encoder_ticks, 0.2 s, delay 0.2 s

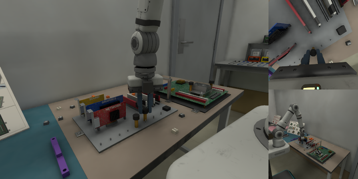R joints -2 32 133 1 15 24, 436 13 46, 0 0 -100, -40 -92 -1, 22. Torso joints 514. Base. Camera 83 274 268, 81 -50 -32, -54 -84 -3
2027,2412,3563,2059,2215,2323,22,514,0,0,2048

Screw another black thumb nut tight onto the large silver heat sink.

2085,2332,3562,2060,2299,2094,18,514,0,0,2048
